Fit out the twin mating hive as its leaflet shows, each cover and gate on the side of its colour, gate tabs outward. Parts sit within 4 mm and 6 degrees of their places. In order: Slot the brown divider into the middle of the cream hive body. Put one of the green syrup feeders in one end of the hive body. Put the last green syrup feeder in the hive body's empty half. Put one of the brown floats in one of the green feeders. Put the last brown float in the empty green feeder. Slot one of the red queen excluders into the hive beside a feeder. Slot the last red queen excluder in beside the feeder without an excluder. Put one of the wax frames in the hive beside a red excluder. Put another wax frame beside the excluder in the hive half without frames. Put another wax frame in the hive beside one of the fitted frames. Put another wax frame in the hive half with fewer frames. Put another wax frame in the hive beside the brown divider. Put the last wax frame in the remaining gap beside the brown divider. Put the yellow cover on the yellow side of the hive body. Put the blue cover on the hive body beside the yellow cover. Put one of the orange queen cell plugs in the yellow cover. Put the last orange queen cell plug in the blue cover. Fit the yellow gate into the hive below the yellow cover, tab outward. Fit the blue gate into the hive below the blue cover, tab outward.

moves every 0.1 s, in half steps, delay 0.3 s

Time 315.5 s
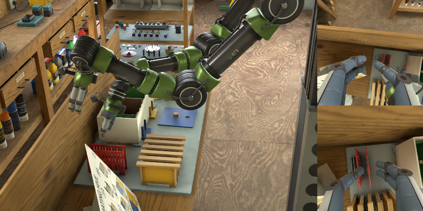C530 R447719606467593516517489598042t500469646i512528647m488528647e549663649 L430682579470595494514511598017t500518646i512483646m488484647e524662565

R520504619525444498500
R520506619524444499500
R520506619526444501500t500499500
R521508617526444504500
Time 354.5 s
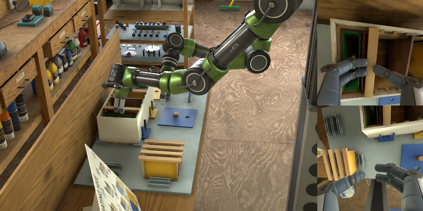C530 R501717643484598487516516598019t500481630i512518631m488518631e597686673 L456733662488598518520485597010t500514629i512487630m488487631e534665594

Lt500496498i500503499m500503499
L501500498501500498500t500499500i500501500m500501500
L500500500505500494500t500502500i500498500m500498500
L500498503510500488500t500503500i500497500m500497500
L500496506t500504500i500496500m500496500
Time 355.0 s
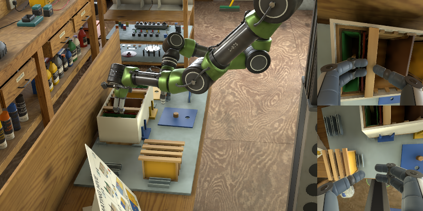C530 R501717643484598487516516598019t500481630i512518631m488518631e597686673 L456733662488598517520485597010t500514629i512487630m488487631e534665594

L502496507t500502500i500497500m500496500
L504498508503500500500t500501500i500498500
L506498508m500499500
L505498507t500501500
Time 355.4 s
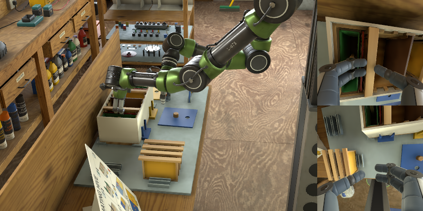C530 R501717643484598487516516598019t500481630i512518631m488518631e597686673 L456733663493597522519480596017t500518629i512484630m488484631e531662594

R501500496 L505498507
R501508477 L503494503
R500516453 L503490500
R501530422 L501482496
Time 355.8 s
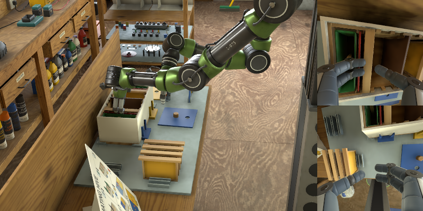C530 R501717643484598487516516598019t500481630i512518631m488518631e597686673 L457733664493597523519479596019t500518629i512483630m488482631e531662595

R500538398 L502474494
R500546385 L502464488
R500544385 L501458480
R501538403 L502462452497500500500
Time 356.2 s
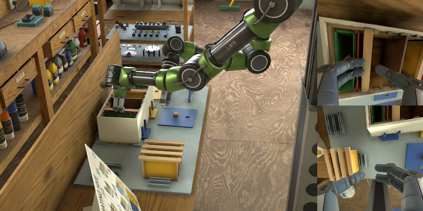C530 R501720634484598487516515598019t500481630i512518631m488518631e596686672 L457732665493597523519479596019t500519629i512483630m488482631e532663594

R500528426500498503500 L501468422
R502516457 L503476398496500502500i500499500
L501476388496500502500
L502476386496500502500
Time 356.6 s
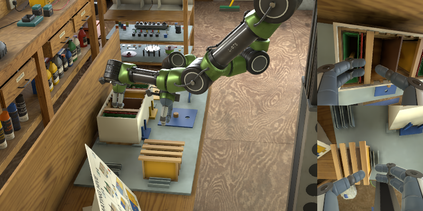C530 R501728615484598487516515598019t500481630i512518631m488518631e593685669 L457725659493597522519480596019t500519629i512483630m488482631e535667590

L502474386496500502500
L502476392
L502478399494500500500
L502484418
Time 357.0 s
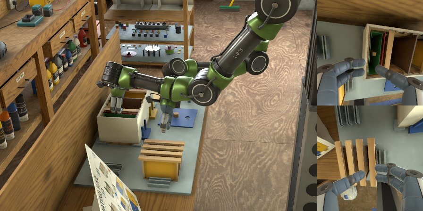C530 R501729611484598487515515598019t500481630i512518631m488518631e593685668 L457721640491598520519482596020t500519629i512482630m488482631e540672581

L501486440
L502492467
hold
hold
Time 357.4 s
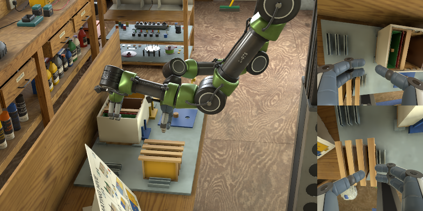C530 R501729611484598487515515598019t500481630i512518631m488518631e593685668 L457717623491598518519484597020t500519629i512482630m488482631e542675575

hold
hold
L503498500
R501508498
